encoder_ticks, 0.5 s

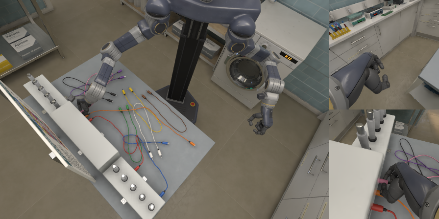R joints 54 60 -66 70 22 -99 140, 550 -491 45, 48 -7 -88, -59 -77 -26, 1, tips 16 35 106, 19 56 108, 7 45 62, -10 43 56, -22 42 51. L joints 101 63 -81 113 59 -65 51, 443 399 131, 24 -35 -91, -82 -57 0, 9, tips 17 -30 106, 18 -65 108, 7 -43 74, -10 -40 66, -21 -39 60. Torso joints 580. Base. Camera 920 -46 982, -48 -2 -88, -22 97 10
2664,2730,1294,2840,2298,922,3637,1,16,35,106,19,56,108,7,45,62,-10,43,56,-22,42,51,3195,2770,1128,3336,2716,1308,2628,9,17,-30,106,18,-65,108,7,-43,74,-10,-40,66,-21,-39,60,580,0,0,2048

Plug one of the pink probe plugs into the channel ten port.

2665,2729,1293,2841,2297,922,3638,8,16,29,106,18,61,107,7,45,63,-10,43,55,-21,41,51,3194,2770,1128,3336,2716,1307,2629,9,17,-30,106,17,-64,108,7,-43,74,-10,-40,66,-21,-39,60,580,0,0,2048
